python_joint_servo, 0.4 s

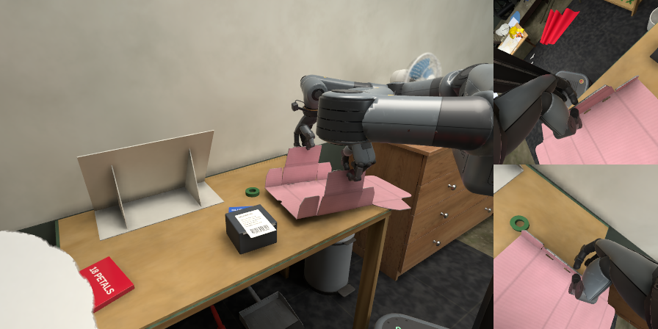R joints 51 55 -39 89 -118 100 -105, 556 -183 164, -35 28 -89, 67 -59 -45, 1, tips 18 36 107, 25 61 107, 6 45 63, -14 43 56. L joints 86 39 -78 125 98 -89 -118, 389 -34 169, 34 -29 -89, 67 -58 45, 0, tips 18 -38 106, 25 -61 108, 6 -45 63, -14 -43 56. Torso joints 616. Base. Camera 291 859 592, 41 -82 -41, -90 -43 -3
right.servo_j([0.894, 0.955, -0.680, 1.561, -2.060, 1.746, -1.834])
right.gripper.move(0.001)
right.move_thumb(0.018, 0.036, 0.107)
right.move_index(0.025, 0.061, 0.107)
right.move_middle(0.006, 0.045, 0.063)
right.move_ring(-0.014, 0.043, 0.056)
left.servo_j([1.500, 0.682, -1.368, 2.184, 1.707, -1.545, -2.068])
left.gripper.move(0.000)
left.move_thumb(0.018, -0.038, 0.106)
left.move_index(0.025, -0.061, 0.108)
left.move_middle(0.006, -0.045, 0.063)
left.move_ring(-0.014, -0.043, 0.056)
torso.move(0.616)
base.move(0.000, 0.000, 0.000)

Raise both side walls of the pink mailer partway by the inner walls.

right.servo_j([0.933, 0.971, -0.674, 1.561, -2.062, 1.769, -1.838])
right.gripper.move(0.018)
right.move_thumb(0.018, 0.024, 0.107)
right.move_index(0.026, 0.070, 0.109)
right.move_middle(0.006, 0.044, 0.071)
right.move_ring(-0.013, 0.041, 0.062)
left.servo_j([1.528, 0.694, -1.319, 2.187, 1.794, -1.600, -2.063])
left.gripper.move(0.017)
left.move_thumb(0.018, -0.025, 0.107)
left.move_index(0.027, -0.070, 0.109)
left.move_middle(0.006, -0.044, 0.072)
left.move_ring(-0.013, -0.042, 0.063)
